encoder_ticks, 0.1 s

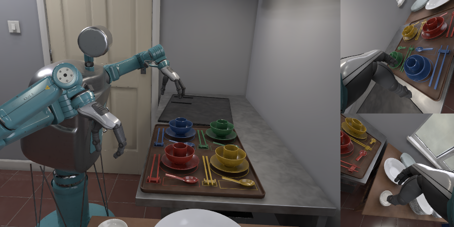R joints 121 116 -63 136 91 -94 38, 331 -466 203, 0 0 -100, 94 -34 0, 48, tips 15 15 124, 21 78 126, 4 78 125. L joints 121 57 -79 126 87 -76 42, 489 167 194, 1 0 -100, -86 50 -1, 91, tips 15 6 124, 21 -100 126, 4 -99 126. Torso joints 158. Base. Camera 514 -1127 553, -2 94 -34, 100 3 3
3428,3363,1328,3592,3083,977,2476,48,15,15,124,21,78,126,4,78,125,3428,2699,1153,3479,3033,1183,2524,91,15,6,124,21,-100,126,4,-99,126,158,0,0,2048

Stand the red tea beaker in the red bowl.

3428,3363,1330,3592,3085,974,2476,48,15,15,124,21,78,126,4,79,125,3428,2814,1162,3484,3085,1188,2413,90,15,6,124,21,-100,126,4,-100,126,157,0,0,2048
